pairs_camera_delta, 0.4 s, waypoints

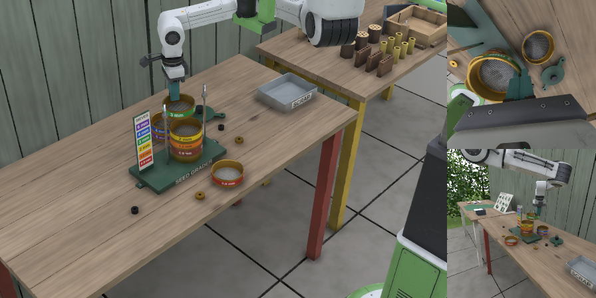R -160 -173 1857, -1 79 62, -35 -58 73, 4. Base. Camera 1201, 1 -79 -62

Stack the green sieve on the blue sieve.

position x=-34 y=-24 z=+67 rotation rx=-0.4 ry=+4.5 rz=+3.8 grip=-4 | base forward=+0 left=+0 turn_left=+0.0
